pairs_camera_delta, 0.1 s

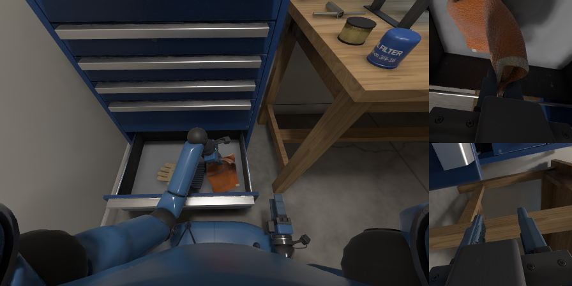R 239 222 659, 3 -82 58, 0 -58 -82, 50. L 25 86 812, 40 48 78, -4 -84 54, 14. Base. Head 0 55. Camera 872, 0 -57 -82

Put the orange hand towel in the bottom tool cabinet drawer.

L: position x=+0 y=-4 z=+19 rotation rx=-1.3 ry=+0.0 rz=+0.0 grip=-6 | base forward=+0 left=+0 turn_left=+0.0 | head pan=+0.0 tilt=-0.1
